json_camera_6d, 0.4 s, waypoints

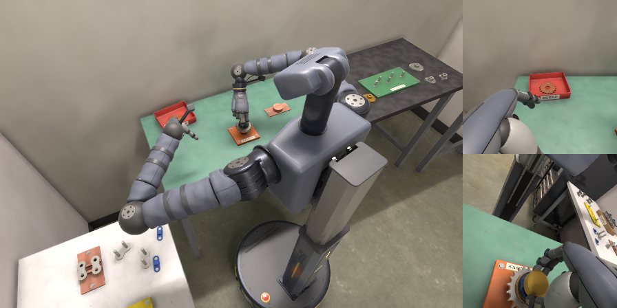R 59 -161 1327, 3 63 78, 5 78 -63, 34, tips 15 22 124, 24 71 125, 6 71 125, -10 43 56, -22 42 51. L -189 -98 1180, 39 23 89, 72 53 -45, 96, tips 15 12 123, 24 -106 124, 6 -106 126, -10 -40 66, -21 -39 59. Base. Camera 1031, -3 -63 -78
{"right": {"position": [0.059, -0.161, 1.327], "rotation": [0.998, -0.057, 0.011, 0.051, 0.776, -0.629], "gripper": 0.034, "thumb": [0.015, 0.022, 0.124], "index": [0.024, 0.071, 0.125], "middle": [0.006, 0.071, 0.125], "ring": [-0.010, 0.043, 0.056], "little": [-0.022, 0.042, 0.051]}, "left": {"position": [-0.189, -0.098, 1.180], "rotation": [0.574, -0.818, -0.042, 0.720, 0.528, -0.451], "gripper": 0.096, "thumb": [0.015, 0.012, 0.123], "index": [0.024, -0.106, 0.124], "middle": [0.006, -0.106, 0.126], "ring": [-0.010, -0.040, 0.066], "little": [-0.021, -0.039, 0.059]}, "base": [0.000, 0.000, 0.000]}

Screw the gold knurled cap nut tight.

{"right": {"position": [0.059, -0.161, 1.329], "rotation": [0.779, 0.474, -0.410, -0.626, 0.622, -0.470], "gripper": 0.019, "thumb": [0.020, 0.051, 0.115], "index": [0.022, 0.056, 0.121], "middle": [0.006, 0.058, 0.121], "ring": [-0.010, 0.043, 0.056], "little": [-0.022, 0.042, 0.051]}, "left": {"position": [-0.189, -0.099, 1.180], "rotation": [0.574, -0.818, -0.041, 0.720, 0.528, -0.451], "gripper": 0.096, "thumb": [0.015, 0.012, 0.124], "index": [0.024, -0.106, 0.124], "middle": [0.006, -0.106, 0.126], "ring": [-0.010, -0.040, 0.066], "little": [-0.021, -0.039, 0.059]}, "base": [0.000, 0.000, -0.001]}
